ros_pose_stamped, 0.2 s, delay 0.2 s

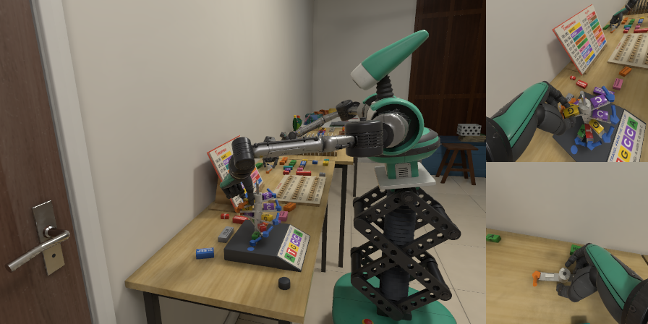R 626 -364 28, 10 43 -90, 97 -23 0, 25, tips 15 19 124, 15 74 125, 7 43 74, -10 40 66, -21 39 60. L 479 533 171, -20 -29 -93, -81 59 -1, 9, tips 16 -30 124, 16 -63 126, 7 -46 63, -10 -43 56, -22 -42 51. Base. Camera 203 1373 519, 31 -92 -25, -95 -31 -4
right_pose: {position: {x: 0.6258, y: -0.3636, z: 0.0282}, orientation: {x: -0.764, y: -0.604, z: -0.178, w: 0.143}}
right_gripper: {position: 0.0247}
right_thumb: {thumb_x: 0.0152, thumb_y: 0.0191, thumb_z: 0.1240}
right_index: {index_x: 0.0153, index_y: 0.0743, index_z: 0.1251}
right_middle: {middle_x: 0.0066, middle_y: 0.0435, middle_z: 0.0737}
right_ring: {ring_x: -0.0098, ring_y: 0.0404, ring_z: 0.0658}
right_little: {little_x: -0.0209, little_y: 0.0388, little_z: 0.0598}
left_pose: {position: {x: 0.4785, y: 0.5326, z: 0.1710}, orientation: {x: 0.444, y: -0.877, z: 0.087, w: 0.160}}
left_gripper: {position: 0.0094}
left_thumb: {thumb_x: 0.0156, thumb_y: -0.0298, thumb_z: 0.1243}
left_index: {index_x: 0.0158, index_y: -0.0628, index_z: 0.1256}
left_middle: {middle_x: 0.0065, middle_y: -0.0456, middle_z: 0.0626}
left_ring: {ring_x: -0.0101, ring_y: -0.0434, ring_z: 0.0556}
left_little: {little_x: -0.0220, little_y: -0.0421, little_z: 0.0505}
base: {forward: 0.0000, left: 0.0000, turn_left: 0.000}

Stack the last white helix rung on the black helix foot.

right_pose: {position: {x: 0.6260, y: -0.3635, z: 0.0219}, orientation: {x: -0.764, y: -0.604, z: -0.179, w: 0.141}}
right_gripper: {position: 0.0249}
right_thumb: {thumb_x: 0.0152, thumb_y: 0.0190, thumb_z: 0.1240}
right_index: {index_x: 0.0154, index_y: 0.0736, index_z: 0.1251}
right_middle: {middle_x: 0.0066, middle_y: 0.0435, middle_z: 0.0738}
right_ring: {ring_x: -0.0098, ring_y: 0.0407, ring_z: 0.0655}
right_little: {little_x: -0.0211, little_y: 0.0393, little_z: 0.0596}
left_pose: {position: {x: 0.4880, y: 0.5457, z: 0.2011}, orientation: {x: 0.444, y: -0.877, z: 0.087, w: 0.159}}
left_gripper: {position: 0.0163}
left_thumb: {thumb_x: 0.0156, thumb_y: -0.0249, thumb_z: 0.1243}
left_index: {index_x: 0.0148, index_y: -0.0689, index_z: 0.1256}
left_middle: {middle_x: 0.0065, middle_y: -0.0442, middle_z: 0.0700}
left_ring: {ring_x: -0.0101, ring_y: -0.0407, ring_z: 0.0604}
left_little: {little_x: -0.0215, little_y: -0.0399, little_z: 0.0541}
base: {forward: -0.0001, left: 0.0000, turn_left: 0.000}
